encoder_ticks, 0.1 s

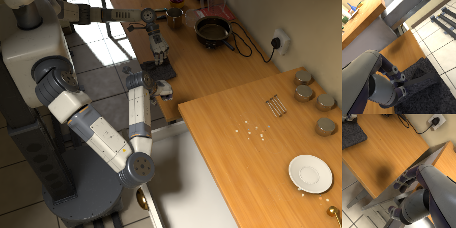R joints 38 51 -59 135 30 -79 52, 425 -133 913, 0 0 -100, 94 34 0, 36, tips 15 21 124, 24 72 125, 6 72 125, -10 40 66, -22 39 59. L joints 34 37 -40 83 90 -71 -69, 524 163 822, 1 -16 -99, -4 99 -16, 0, tips 16 -32 124, 24 -46 124, 6 -45 124, -10 -43 56, -22 -42 51. Torso joints 727. Camera 134 -984 2004, 22 56 -80, 93 -37 0
2475,2624,1376,3582,2387,1154,2643,36,15,21,124,24,72,125,6,72,125,-10,40,66,-22,39,59,2432,2470,1598,2988,3075,1235,1259,0,16,-32,124,24,-46,124,6,-45,124,-10,-43,56,-22,-42,51,727

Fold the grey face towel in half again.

2476,2624,1376,3582,2387,1154,2643,36,15,21,124,24,73,126,6,73,125,-10,40,66,-21,39,59,2407,2471,1618,2928,3111,1236,1173,0,21,-73,104,16,-28,114,3,-28,112,-10,-43,55,-21,-41,52,727
